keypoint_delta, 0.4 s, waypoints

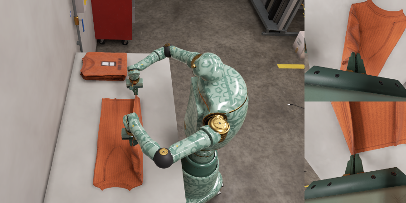R -40 1476 1393, 8 100 0, -100 8 -3, 3. L -42 1389 916, 3 100 0, -100 3 -4, 4. Base. Camera 1563, 4 75 67, 100 -5 0

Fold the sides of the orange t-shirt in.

R465511500524495500516501500 L451520500493500500503500500
